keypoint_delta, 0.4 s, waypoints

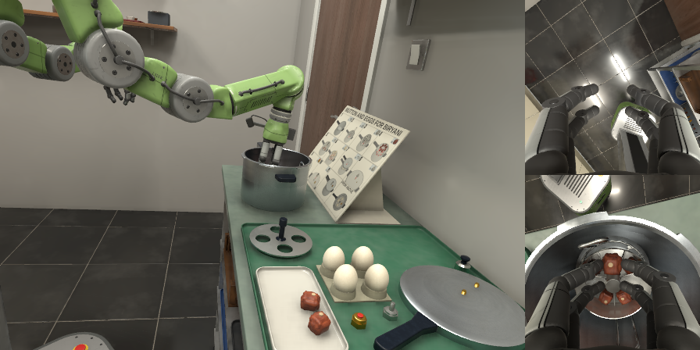R 42 315 958, -15 99 1, 3 0 100, 23, tips 18 -20 147, 18 20 147, -18 18 146, -18 -20 146. L -518 216 1345, 8 98 19, 91 0 -41, 40, tips 18 28 147, 18 -28 146, -18 -28 146, -18 28 146. Base. Camera 409, 3 33 94, 99 -10 0

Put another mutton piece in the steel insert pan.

R500526502503501513501501483t500502499i500498500m500500500r500500500 L500500500504500498496500502t500500500i500500500m500500500r500500500 B500500500
